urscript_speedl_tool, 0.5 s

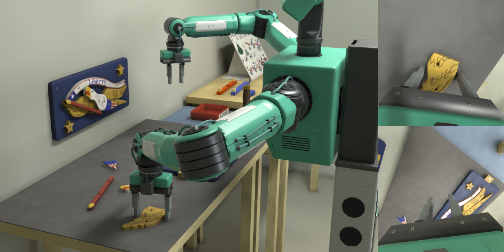R -54 484 2090, 0 100 0, 95 0 32, 36. L -106 701 1380, 0 100 0, 97 0 -25, 79. Base. Camera 715, 0 31 95, 100 0 0

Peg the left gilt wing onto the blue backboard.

speedl(in_tool([0.000, 0.000, 0.000, 0.00, 0.00, 0.00]), a=5) # right
rq_move(172) # right
speedl(in_tool([-0.001, 0.000, -0.014, -0.01, 0.00, 0.00]), a=5) # left
rq_move(127) # left
set_base([0.000, 0.000, 0.000])
